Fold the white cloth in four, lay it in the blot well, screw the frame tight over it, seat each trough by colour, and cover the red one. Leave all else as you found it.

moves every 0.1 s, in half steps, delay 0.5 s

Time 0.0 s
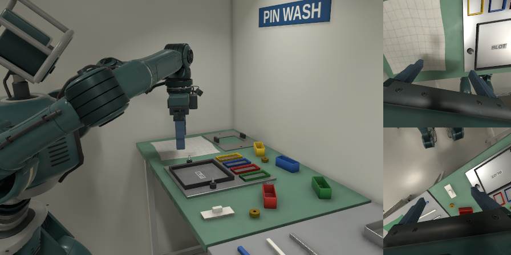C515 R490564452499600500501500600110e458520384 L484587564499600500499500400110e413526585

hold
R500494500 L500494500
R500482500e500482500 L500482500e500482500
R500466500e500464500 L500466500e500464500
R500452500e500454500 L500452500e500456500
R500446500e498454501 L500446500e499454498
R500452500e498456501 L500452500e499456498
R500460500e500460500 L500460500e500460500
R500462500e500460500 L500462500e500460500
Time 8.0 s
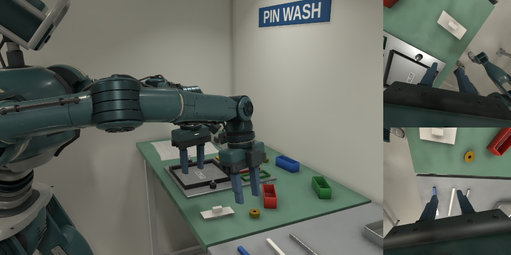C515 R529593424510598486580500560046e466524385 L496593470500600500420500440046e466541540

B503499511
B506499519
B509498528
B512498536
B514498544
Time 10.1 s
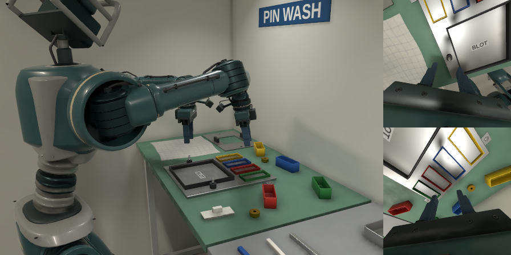C515 R546593539517599497519500598046e525524467 L490594550500600500481500402046e422541582

B518497559
B516497553
B515498547
B512498539
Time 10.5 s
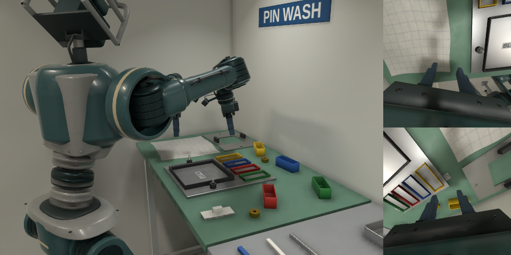C515 R534593573517598500497500600046e530524499 L477594571500600500503500400046e403541587

B510498531
B507498523
B505499514
B502500506
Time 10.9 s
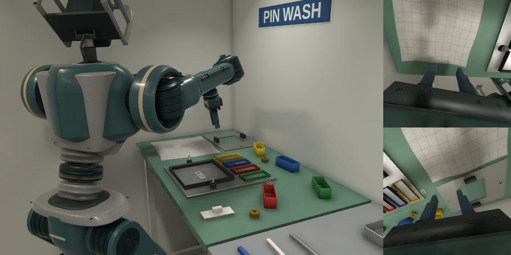C515 R520593596517598503480500598046e529524522 L465594585500600500520500402046e389541588

hold
hold
hold
hold
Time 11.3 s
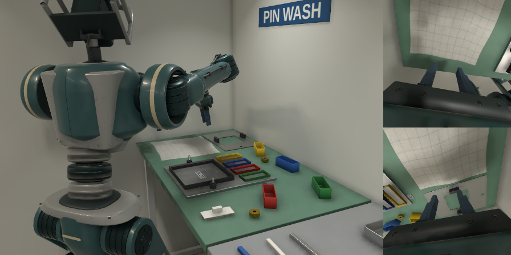C515 R513593605517598505473500596046e527524532 L459594590500600500527500404046e383541588

R501522504 L501522502
R504548507 L504548505
R505572509499498498500 L505572506500498500500
R505580512 L506580508
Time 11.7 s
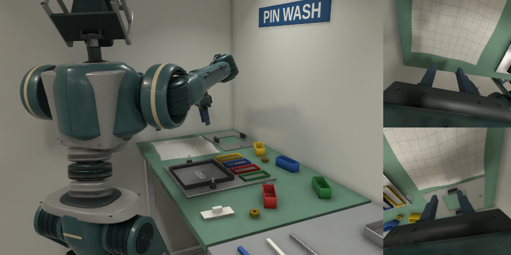C515 R513593605517598505473500596046e527524533 L458593590500600500527500404046e383541588

R503574510500498500500 L507574505502498499500
R504560507500498500500 L504560505
R503544503 L501546502
R498534501 L500534500
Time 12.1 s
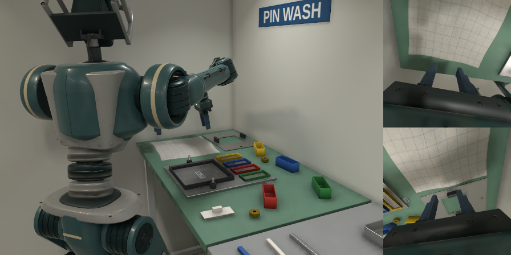C515 R514602607517598504473500596046e525529534 L459603591500600500528500404046e383546588

R500524500 L500524500
R500518500 L500518500
L500510500
hold
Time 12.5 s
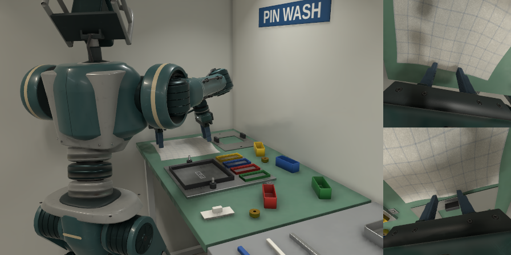C515 R514616608517598504471501596046e522538537 L460616592501600500529500404046e385553586

R500510500
hold
R500510500500500500490 L500510500501500502490
R500510500500500500490 L500510500501500502490
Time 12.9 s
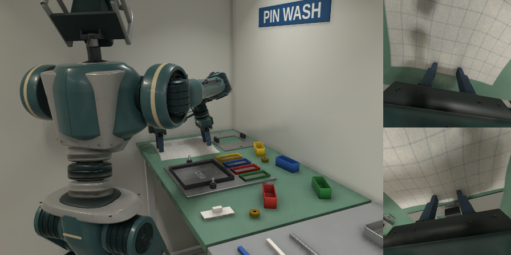C515 R514619608517598505471501596046e521540537 L460619592501600500528500404046e385554586

R502510499498500501490 L500510500500500500490
R502510499498500501490 L497510503500500500490
R500510500500500500490 L497510503500500500490
R500510500500500500490 L498510501501500502490e501494502
R502510499500500500490 L498510501501500502490
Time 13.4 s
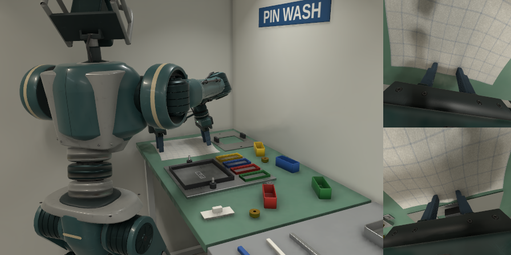C515 R514619608517598505471500596037e521540537 L460619592501600501528500404041e385554586

R502510499500500500492 L498510501498500501491
R500510500498500501494 L498510501498498501492
R501510502498500501495
L498510501500500500495
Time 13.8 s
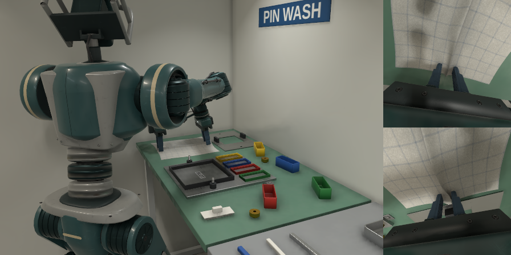C515 R514619608517598505471500596016e522540537 L460619592501600501528500404018e385554586

hold
hold
hold
hold
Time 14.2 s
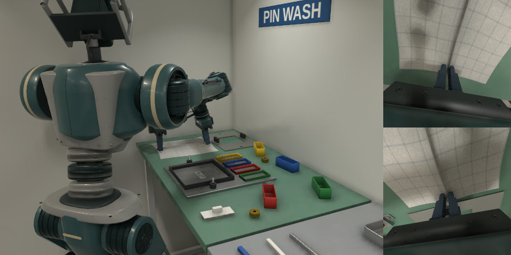C515 R514619608517598504471501596008e522540537 L460619592501600500529500404007e385553586

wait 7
R500490500 L498492501
R500470500 L498472501
R499450506 L498450504
R498440507 L497440505
R495430512 L495432512
R494422515 L496422517
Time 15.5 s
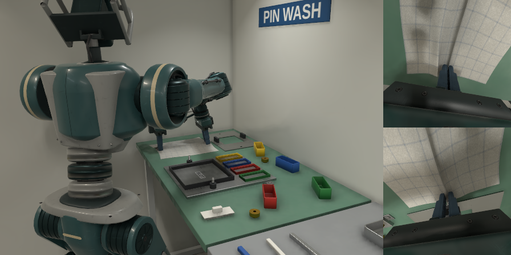C515 R514619608517598505471500596008e522540537 L460619592501600501528500404002e385553586

R494416518 L496416517
R494418515 L494416515
R498430507503500500500 L496428508501500502500e500456503
R502448496506498501500e515464487 L500446497505500503500
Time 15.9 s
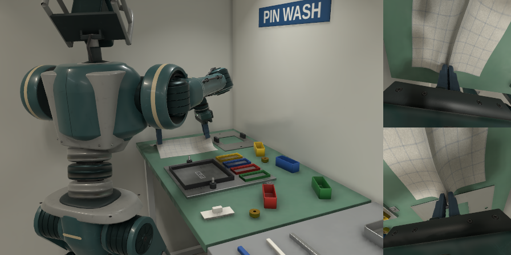C515 R514608609517598504471501596008e522533536 L460608593501600500529500404002e384548587

R509482480507498502500 L506480479508500504500
R513514466511500504500 L512512464511500504500
R514536457511500504500 L515534459514500504500
R513538456511498504500 L514538457513500503500
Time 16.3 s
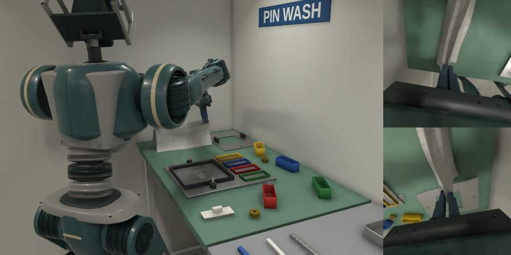C515 R512590613517599505471500596008e520525537 L458590597501600500529500404002e383539588

R510542455511498504500 L513544456511500504500
R513544456511500504500 L513546456511500504500
R513548456511500504500 L516546456511500504500
R513546456511498504500 L514546457511500504500
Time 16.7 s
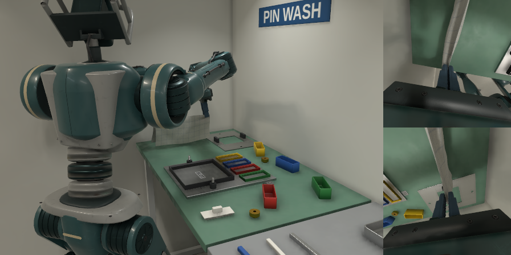C515 R514588608515598512471493595008e531522529 L460588592498600508529508405002e386537588

R514542460511498504500 L511542460511500504500
R512538464511500504500 L511538463511500501500
R509536467511500504500 L510536465510500502500
R510534468511498504500 L510534468511500504500
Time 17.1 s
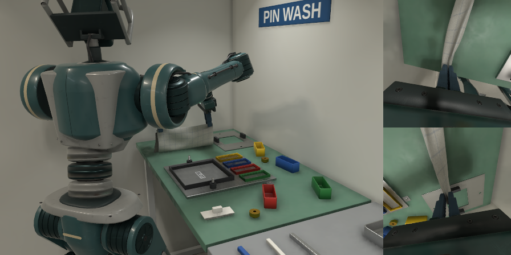C515 R517597598512597520470484594008e542524520 L463597582495598517528517406002e392541587

R510534468511498504500e522512467 L510534468511500504500
R509534467510500502500 L510534468511500504500
R509530470510500502500 L509532470511500504500
R508528472510498502510 L508528472510500502516
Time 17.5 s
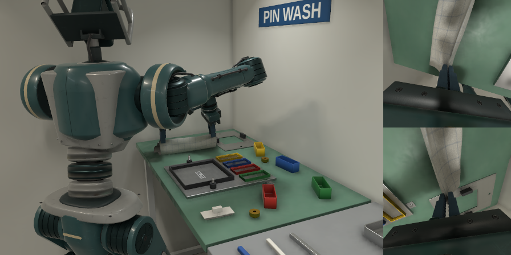C515 R520605591510596528470476592008e548526513 L465605574494597524528525407002e398544586

R504518483 L506516482
R501506494501500502500 L502504496503500500500
R500500500 L498502501
R502500499 L500500500
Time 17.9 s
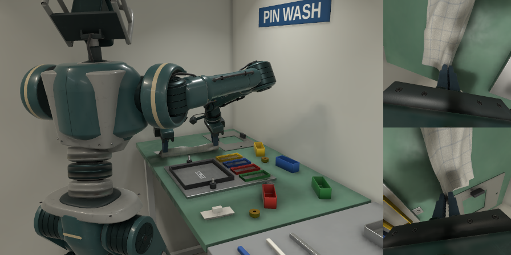C515 R522613583507593536470467590008e554530503 L468613566491594533527534410002e408549582

R504494489 L504494489
R506486482 L506486482
R506470482500502500500 L506470482
R503460487501504502500 L504456492497504500532
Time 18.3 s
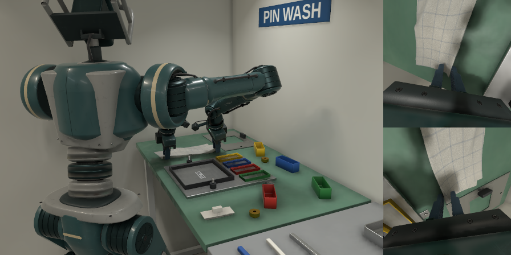C515 R523616580506591540470463588018e556532500 L469616563490592537527538412018e410550580

R499470496 L503454513488520505500
R497486497500504503532 L505464532482538510500
R491482495499524514500 L508476548475552510500
R484472490499548527500 L508484553472562510500
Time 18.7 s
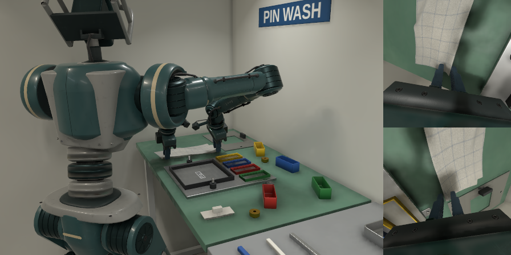C515 R524614577506592540470463588018e557530497 L470614561490592537527538411018e412549580

R479474487500560534500e504494486 L510488556474564506500
R474482485499566537500 L513490554474566503500
R471486487498568538500 L522492552474566500500e484492506
R463492489496568537500 L528496550475566498500
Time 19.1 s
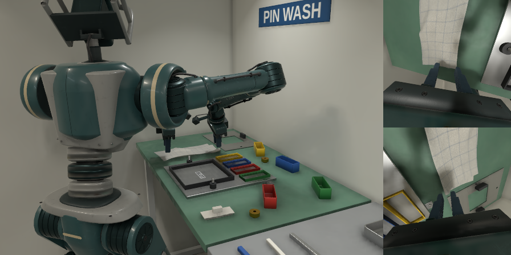C515 R523608576505592540475462589023e558529494 L471606565492595529507530405046e407544583

R451498494494568536500 L537500545476568493500
R438502497494568536500 L543504542478568492500
R432506499494570536500 L547506541480566488500
R432506502492568535500e486512537 L547504539480564485500
